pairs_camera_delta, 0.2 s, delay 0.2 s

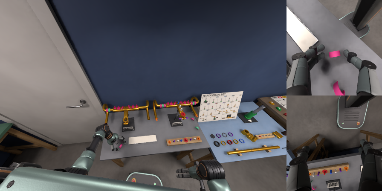R 285 479 578, -2 69 72, -100 -5 2, 126, tips 0 -75 146, 12 74 147, -12 74 147. L -187 421 798, 45 75 48, -64 65 -42, 47, tips 0 32 145, 12 -32 147, -12 -32 147. Base. Head 6 47. Camera 1693, 0 -68 -73

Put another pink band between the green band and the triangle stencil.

R: position x=+0 y=+0 z=+0 index index_x=+0 index_y=+0 index_z=+0 middle middle_x=+0 middle_y=+0 middle_z=+0 | L: position x=+0 y=+1 z=+0 rotation rx=+0.0 ry=+0.0 rz=-0.1 grip=-7 thumb thumb_x=+0 thumb_y=-7 thumb_z=+1 index index_x=+0 index_y=-10 index_z=+0 middle middle_x=+0 middle_y=+10 middle_z=+1 | base forward=+0 left=+0 turn_left=+0.0
